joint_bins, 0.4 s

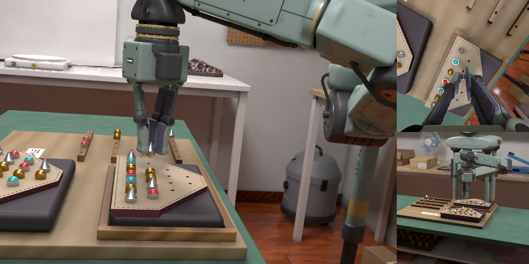R joints -77 107 70 108 67 103 25, 634 140 97, 0 0 -100, -88 -47 0, 13. Torso joints 553. Camera 671 789 258, -16 -96 -21, -99 15 9

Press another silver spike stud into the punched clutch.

127 123 134 135 134 122 126 0 128
